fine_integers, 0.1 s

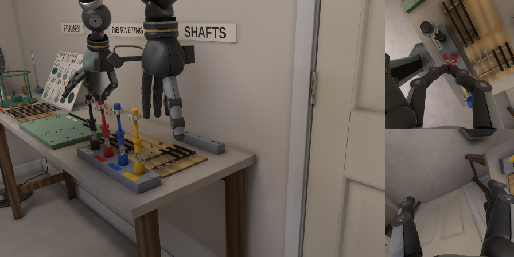R 482 -374 274, 0 0 -100, 0 100 0, 126, tips 0 -75 145, 23 74 147, 0 74 147, -23 74 147. L 403 99 232, -4 28 -96, 97 -21 -10, 3, tips 0 9 145, 23 -100 131, 0 -11 148, -23 -99 131. Base. Camera 325 -989 465, 30 90 -32, 94 -33 -4
48227,-37372,27396,-3,-31406,-18,12610,0,-7531,14509,2303,7363,14674,0,7363,14674,-2303,7363,14674,40286,9874,23235,-22637,-17954,-2092,302,0,941,14459,2303,-9968,13097,0,-1131,14761,-2303,-9945,13141,0,0,0

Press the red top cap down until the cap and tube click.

48275,-37354,27395,-1,-31398,8,12610,0,-7528,14510,2303,7361,14675,0,7361,14675,-2303,7361,14675,40233,9937,21896,-22654,-17941,-2049,0,0,-157,13901,2303,-9368,13597,0,1236,13683,-2303,-9345,13641,17,2,2
